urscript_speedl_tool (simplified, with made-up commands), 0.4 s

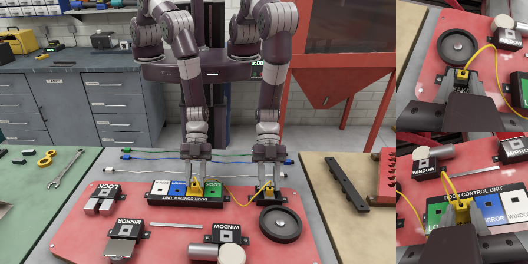R -34 544 583, -7 69 -72, -100 0 9, 32. L 187 543 558, -7 70 -71, -99 1 10, 32. Base. Camera 618, -2 52 85, 100 5 0

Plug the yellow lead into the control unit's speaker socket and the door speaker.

right: speedl(in_tool([0.002, 0.000, -0.034, 0.00, 0.00, 0.00]), a=5)
right: rq_move(169)
left: speedl(in_tool([0.003, 0.000, -0.035, 0.00, -0.01, 0.03]), a=5)
left: rq_move(169)
set_base([0.000, 0.000, 0.000])
